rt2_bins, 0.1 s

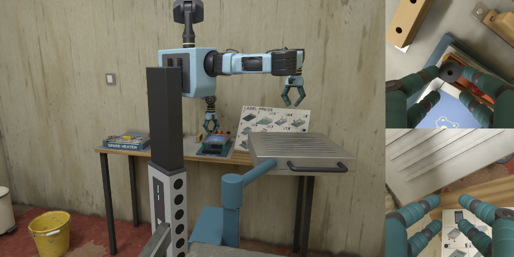R 387 -386 1216, 0 0 -100, -35 94 0, 21, tips 19 -18 131, 19 18 131, -19 18 131, -19 -18 131. L 416 245 947, 0 0 -100, 94 -34 0, 25, tips 19 22 131, 19 -20 131, -19 -20 131, -19 20 131. Base. Camera -789 -1119 1426, 59 77 -25, 79 -61 -2

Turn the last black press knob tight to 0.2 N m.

0 128 128 128 128 128 128 209 128 128 128 128 128 128 128 128 128 128 128 128 128 128 128 128 128 120 209 128 127 128 128 126 128 128 128 128 128 128 128 128 128 128
